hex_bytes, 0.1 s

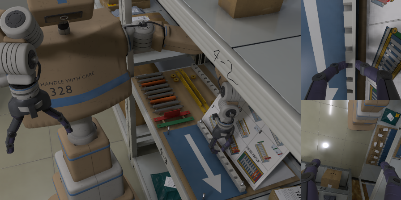R -276 593 564, 0 100 0, 88 0 47, 126, tips 0 -74 146, 0 74 147. L 286 1005 887, -1 100 -1, 94 1 34, 12, tips 0 15 145, 0 -14 145. Base. Camera 1046, 0 64 77, 100 0 0

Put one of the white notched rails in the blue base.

800800800800800800000800800800800800800800800800800800800FFF8008A684D800726873800800800
